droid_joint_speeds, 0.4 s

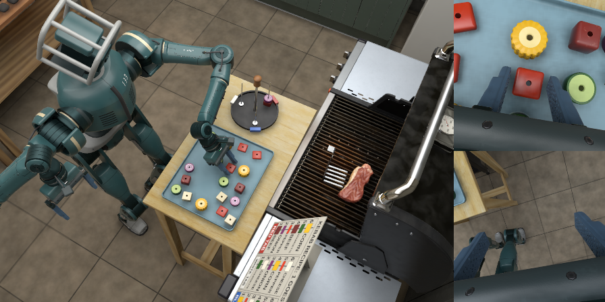R joints 156 82 -105 121 -66 114 -137, 303 -361 285, 29 -1 -96, 0 -100 1, 110. L joints 91 30 -100 105 -127 76 87, 545 98 22, 57 5 -82, 9 -100 0, 47. Torso joints 412. Base. Camera 943 -515 1453, -27 40 -87, 83 56 0

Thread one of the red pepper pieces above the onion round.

[0.00, 0.00, 0.00, 0.00, 0.00, 0.00, 0.00, 0.00, 0.00, 0.00, 0.00, 0.00, 0.00, 0.00, 0.00, 0.60, 0.000, 0.000, 0.000, 0.000]
